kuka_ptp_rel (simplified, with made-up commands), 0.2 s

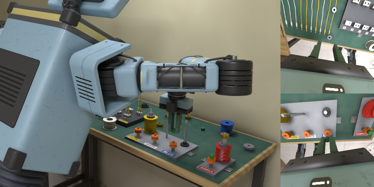R joints 131 64 -112 135 -94 78 -120, 364 -263 100, 0 0 -100, 18 -98 0, 15. L joints 132 82 -100 132 94 -92 50, 360 365 161, -1 0 -100, 0 -100 0, 39. Torso joints 393. Base. Camera -593 -968 605, 70 64 -30, 68 -73 3

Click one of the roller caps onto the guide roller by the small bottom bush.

R: PTP_REL {A1 -0.14, A2 0.03, A3 -0.06, A4 -0.08, A5 -0.17, A6 -0.09, A7 -0.08}
R: GRIP(0.0)
